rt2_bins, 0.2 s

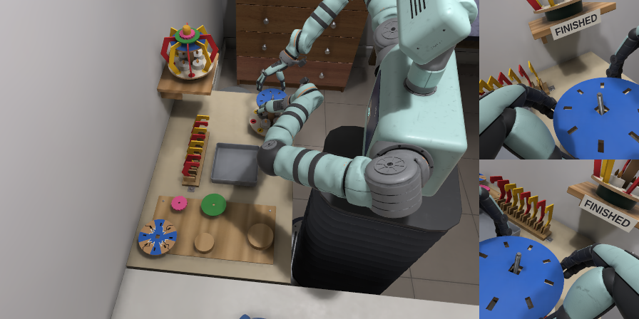R 383 -312 137, -10 39 -92, 98 22 -2, 71, tips 12 -3 104, 17 81 105, 3 81 106. L 359 -214 134, 9 -44 -89, -97 -25 2, 71, tips 13 3 104, 18 -81 105, 4 -81 106. Base. Camera 243 674 1082, 15 -56 -81, -97 -25 0

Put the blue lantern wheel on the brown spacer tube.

0 128 128 126 128 126 128 33 128 128 128 128 128 128 128 128 128 128 128 126 128 128 128 32 128 128 128 128 128 128 128 128 128 128 128 128
